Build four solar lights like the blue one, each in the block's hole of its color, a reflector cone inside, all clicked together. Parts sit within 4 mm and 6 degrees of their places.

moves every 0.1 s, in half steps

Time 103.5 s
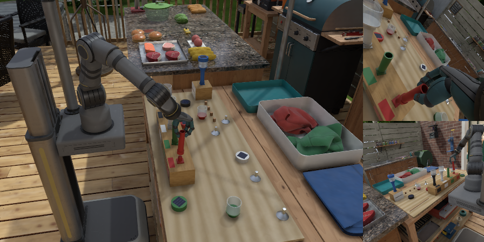C533 R499663474493600499590507543015t512524604i520551605m505552604e420590505

R523536512492500522500
R507520503494500513500
R496510499499500504500
R484504493504500491500
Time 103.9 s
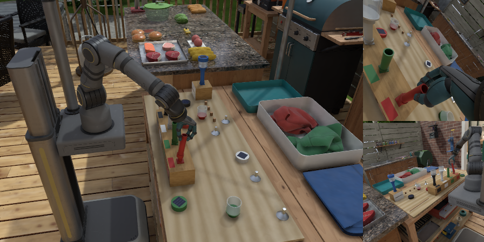C533 R501668476484599495589517542015t512524604i520551605m505552604e424592504

R478502490510500480500
R478504490511500473500
R482508491511500473500
R491516494509500482500
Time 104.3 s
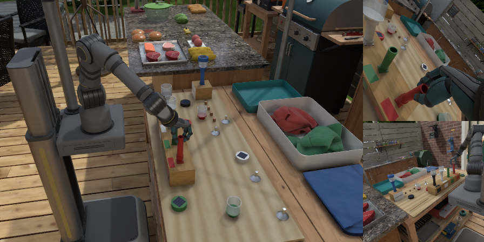C533 R497669474499600502590500543015t512524604i520551605m505552604e420591503

R495524497
R500524500
R500520502
R500514502
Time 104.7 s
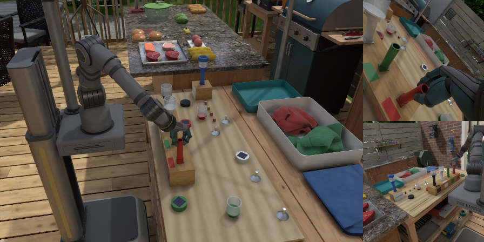C533 R497672474501600504590498543015t512524604i520551605m505552604e419591501

R500514502
hold
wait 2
R502504500t502511497i499493498m500496499
R500498500t500501500i500500501m500500501
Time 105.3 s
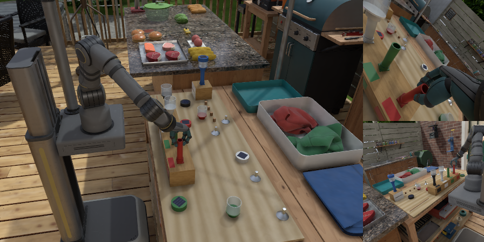C533 R497673474501600504590498543015t512524604i520550605m505552604e419592501

R502496500t500499500i500501500m500501500
R500490500t500499500i500501500m500502500
R500468500t500498499i500502499m500502499
R500444500t500498500i500503500m500503500
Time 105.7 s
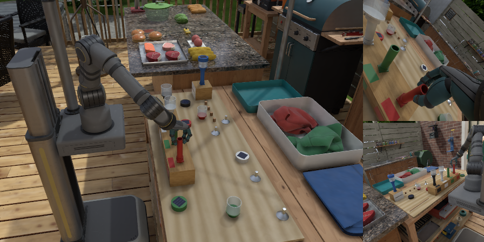C533 R497669474501600504590498543020t512521604i520553605m505554604e419591502

R500450500t501492500i500511500m500509501
Rt501494500m500508501
Rt501496500
R502500500
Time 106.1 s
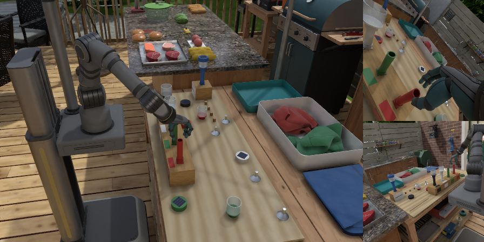C533 R497664474501600504590498543035t512515604i520563605m505562605e418590504

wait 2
Rt500497501i499504501m500497498
Rt500490501i497512501m499486490
Rt500481501i495520500m499475473
Rt500478499i495521498m500478465
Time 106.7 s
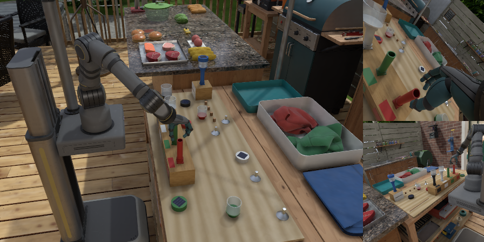C533 R497664474501600504590498543042t512507606i518575607m504549595e418590504

Rt500483498i495515497m501488469
hold
Ri498502499m501499492
Rm500500497
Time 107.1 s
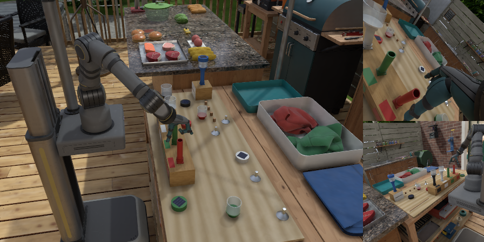C533 R497664474501600504590498543060t512491604i513589604m505537565e418590504

R503498504t500502501i499498501
R512494520t500508501i499493501
R526488542t500511501i500487501
R541490570498500500500t500511501i500488501
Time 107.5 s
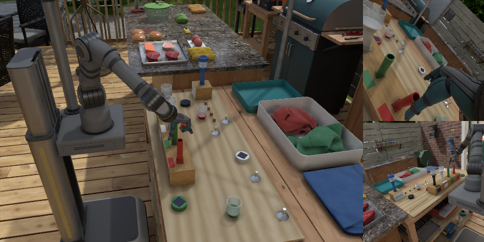C533 R499663477501600504590498543052t512495604i512582606m505537563e418589506

R553494590t500509500i500492499
R562502602t500506499i500492499
R565506608t500503498i500490500
R565510608t500507499i500488500
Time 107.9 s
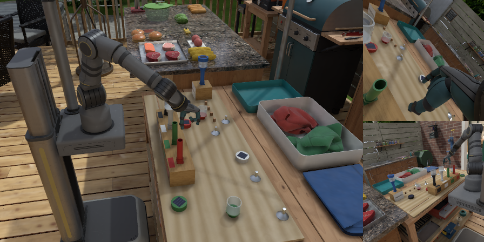C533 R509663494500600503590499543036t513505605i513569605m505537563e421589510

R563514608t500510500i500489500
R563518608498500498500t500511500i500495500
R563522608t500507500
R564526606i501493499m500500499
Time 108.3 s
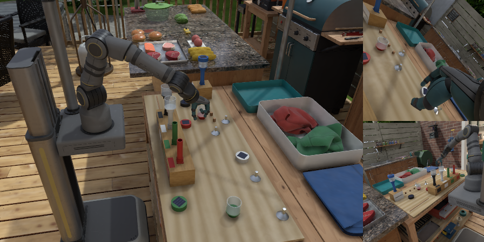C533 R520666513500600502590499543021t513515605i513561605m505537563e427590512

R562532604t500499500i500498500
R562538602t500501500
R559544601t501509498i501493498m500500499
R557552597498500500500t500502500i500501500m500500501
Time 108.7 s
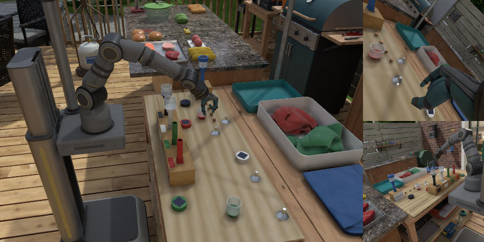C533 R531673532500600502590499543017t513517604i513557605m505537562e437594515

R554562592t500503500i500498500m500500501
R547578579t499499501i499505501
R538588564
R524588540
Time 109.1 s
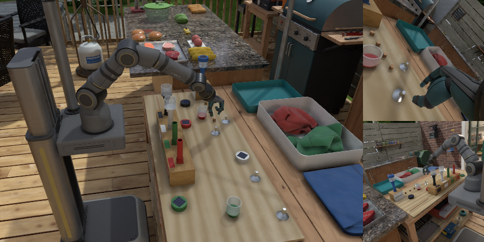C533 R540686547499600501590500543015t513520605i513558605m505537562e449603521

R512574518
R503546506
R500520500
hold
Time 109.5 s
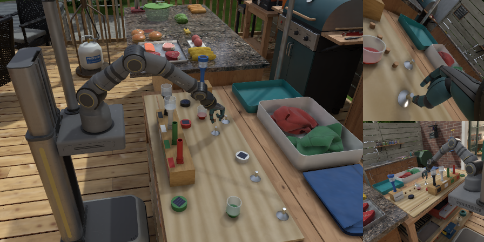C533 R541696549500600501590500543016t512520605i513559605m505537563e454607522

R500500498
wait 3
R500498498
hold
R500498498
hold
hold
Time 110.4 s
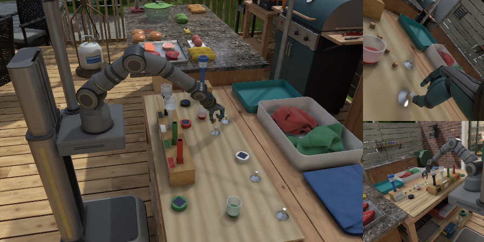C533 R541696549500600501590500543016t512520605i513559605m505537563e454607521

R500524498498502500500t500507500i500495500
R501548496
R502554498i500495500
R502538498t500505500i500494500
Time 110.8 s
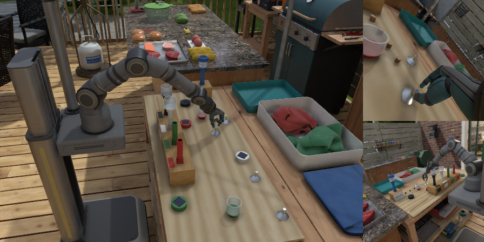C533 R541702548500600500591500542008t512526605i513555605m505537563e456610521

R500518498t500505500i500495500
R500506498t500505500i500494500
Rt500505500i501494500
Rt501503499i501496499
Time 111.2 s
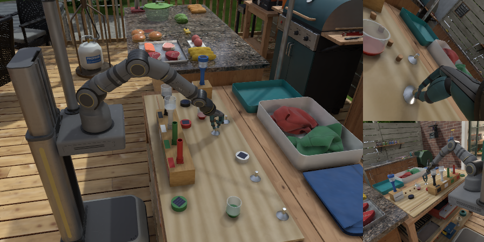C533 R541704548500600500591500542002t512529605i513550606m505537563e457611521

Rt501507497i501493497m500500498
Rt501511495i502489495m500500497
hold
Rt501511496m500500497
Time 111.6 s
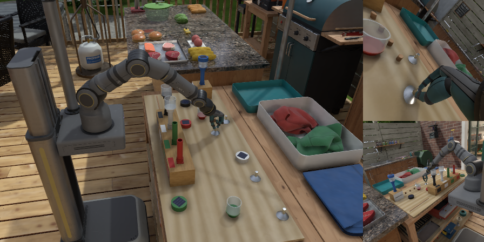C533 R541705548500600500591500542001t513530604i514549605m505537560e457612521

Rm500500497
R500494500
R500472500m500500497
R498444500
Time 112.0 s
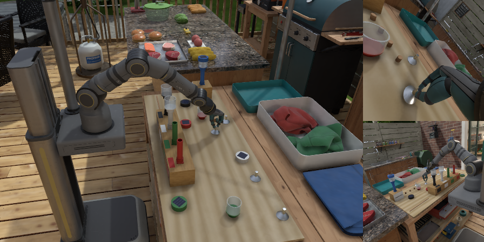C533 R541702548500600500591500542001t513530604i514549605m505537557e456611521

R491410498
R483388495m500500498
R470376491
R459374487
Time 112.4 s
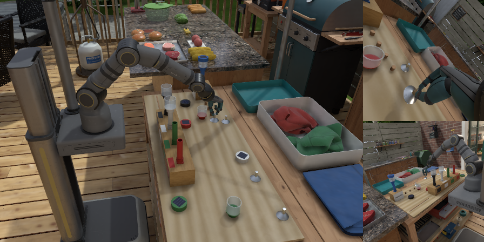C533 R538683547500600500591500542001t513530604i514549605m505537555e448601522

R446378484m500501498
R436382481
R425390477
R416398475
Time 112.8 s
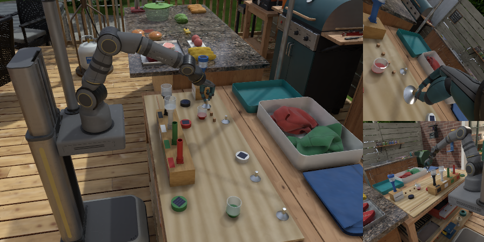C533 R528664545501600500591500542001t513530604i514549605m505538553e432590523

R408406474
R401414472
R395422471
R390428467
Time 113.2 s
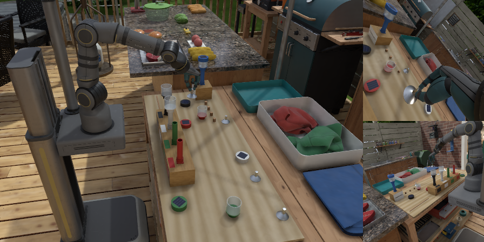C533 R511648540501600500591499542001t513530604i514549605m505538553e411584528

R386438466
R388450468
R407478472
R433502480
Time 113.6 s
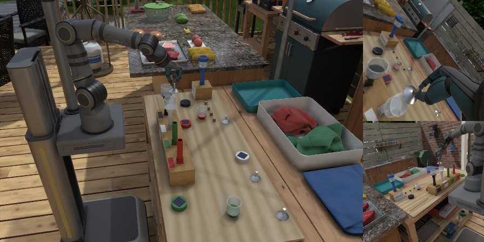C533 R489639534501600500591499542001t513530604i514549605m505538553e392585536

R463512488
hold
hold
R502502498t502511497
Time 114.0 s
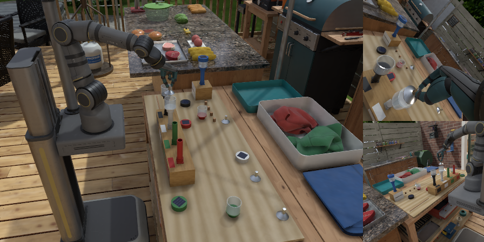C533 R486641533500600500591500542001t513530604i514549605m505538553e388586537

hold
R504502497498500502500
R508516499492500512500
R514530499486498523500
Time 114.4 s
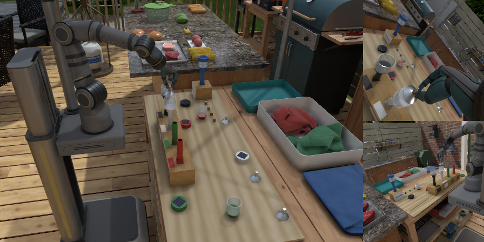C533 R486642533496600497591505542001t513530604i514549605m505538553e389586537

R516534501485498527500
R514528501490500522500
R511518502496500509500
R504512501501500496500
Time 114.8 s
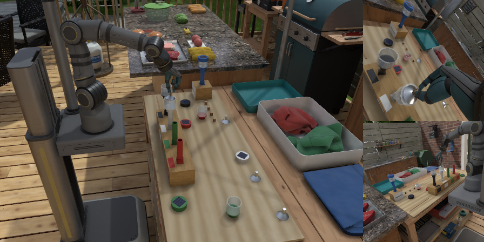C533 R488647533485599491589517542001t513530604i514549605m505538553e397584534

R496512499507500482500
R489514494511500473500
R488526492512500475500
R493536493509500482500
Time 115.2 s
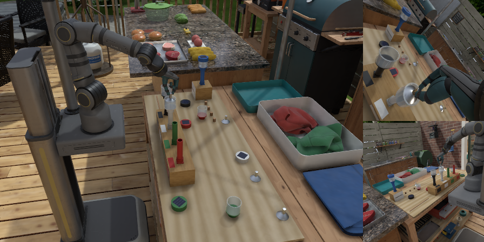C533 R487650532499600497590502543001t513530604i514549605m505538553e391585536

R497538496
R500532498
R500524498
R502518500
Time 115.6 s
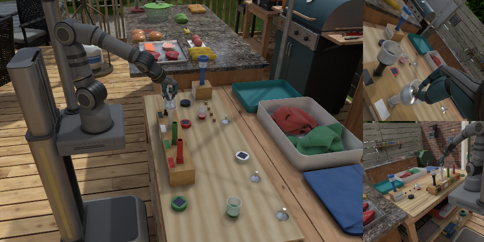C533 R487656532501600499590500543001t513530604i514549605m505538553e391585535

hold
R502504500
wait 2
R502498498t501506498i500495498
R502496498t500499500i500499500
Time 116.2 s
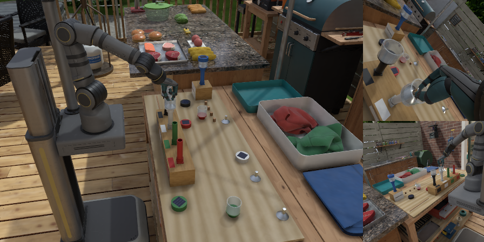C533 R487657532501600499590500543001t513530604i514549605m505538553e391585534

R502490500i500501500
R502484502t500498500i500501500
R509470504502502500500t500498500i500502500e498502511
R523458512t500497500i500503500
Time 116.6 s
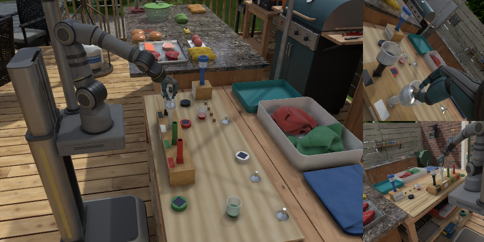C533 R487654532501600499591500542005t513528605i513551605m505538553e391585535

R554464531500504500500t500491500i500508500m500499503
R586482549500508500500t500492500
R609502563500510500500m500499506
R616512568502510500500m500499506
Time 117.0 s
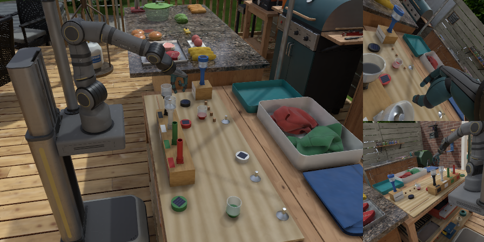C533 R499650540501600498592500539016t513520605i513559605m505537556e401584533

R617520570502510500500m500500505
R616524568502510498500m500500504
R616532568502510498500i499500500m500500502
R614538568500508498500
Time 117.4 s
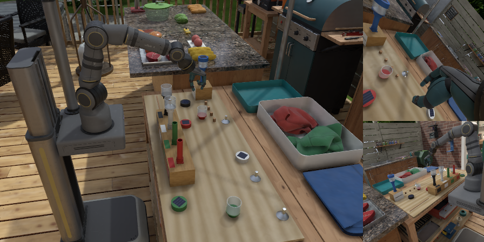C533 R517653550500600499594500534017t513519604i513559605m505536561e422586526

R612548567500508498500
R607556563500510498500
R603566560500510498500
R598574557500510498500
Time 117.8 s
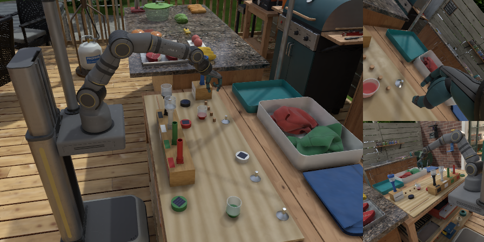C533 R539663563500600499596500528017t513519604i512560605m505536562e443597529

R589586553500510498500
R580598546500510498500
R562612537500510500500
R546618526500508500500
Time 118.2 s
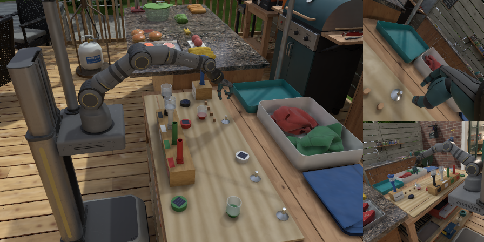C533 R554679572499600499598501522017t513519604i512560605m505536562e458613537

R527608515500508498500
R513588506
R504554501
hold
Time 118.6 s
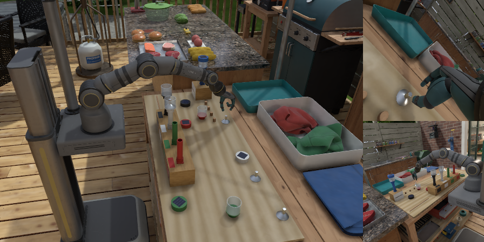C533 R557696574500600499598500518017t513519604i512560605m505536562e462623541

R500506498
hold
hold
R500522500502502502500t500503500i500497500
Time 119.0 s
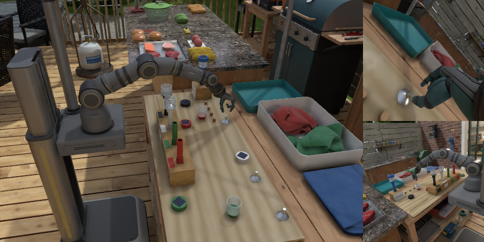C533 R557697574500600499598500518017t513519604i512560605m505536562e462623541

R498542500t500505500i500495500
R498548500t500505500i500495500
R500534500502500500500t500505500i500494500
R500518500t500504500i501494500
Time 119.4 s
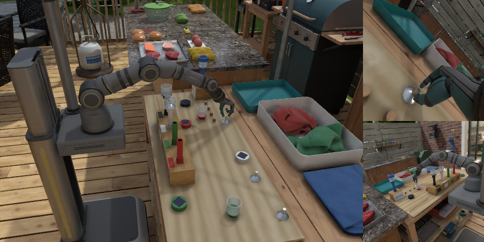C533 R557704574499600500598500517009t513524605i513555605m505536562e464627542

Rt500504500i501494500
Rt500504500i501494500
Rt500504500i501494500
Rt500501500i500498500
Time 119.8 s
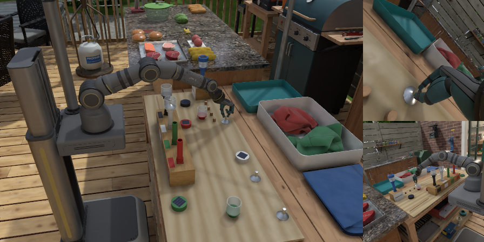C533 R557705574500600501598500517003t513527605i513549606m505536562e464627542

Rt500504498i500495498
Rt501509497i501492496m500500498
Rt501512496i502489495m500500497
Ri502490496
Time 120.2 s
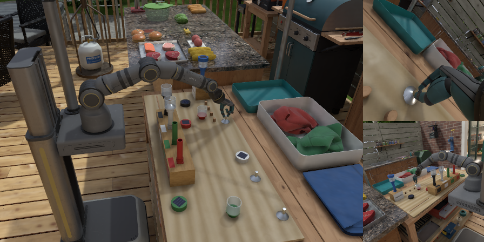C533 R557705574500600501598500517002t513528604i514547605m505536560e464627542

R500494498m500500497
R500474498500502500500m500500497
R498448498500506500500
R491418498500510500500
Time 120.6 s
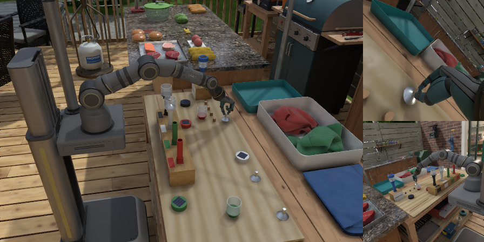C533 R557701574500600501599500516002t513528604i514547605m505537557e463625542

R481398495500514500500m500500497
R468386494500516500500
R455384490500516500500
R441388489500516500500
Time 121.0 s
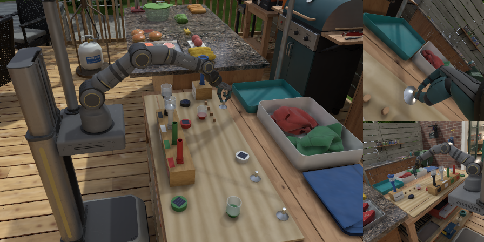C533 R552682573500600501600500507002t513528604i514548605m505537555e456612543

R430396486500518502500m500501498
R420404486500518502500
R414410485500518502500
R408416485500516500500
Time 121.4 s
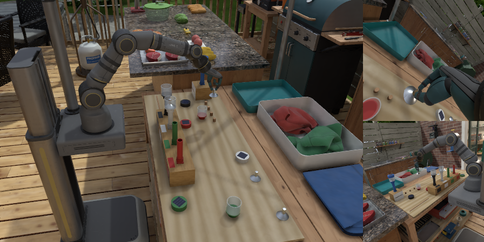C533 R537662571500600501600500495002t513528604i514548605m505538553e441597541

R401422484498516502500
R397428482498516502500
R395434483498518502500
R391440482500518502500
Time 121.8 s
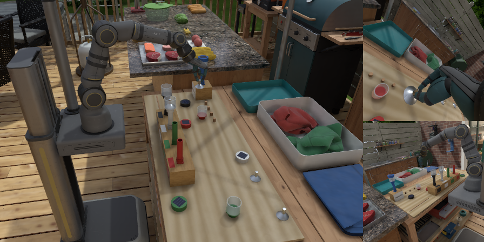C533 R518650568500600501599500485002t513528604i514548605m505538553e424588537

R389446482500518502500
R387450480500516502500
R385456483498516502500
R383462483498516502500
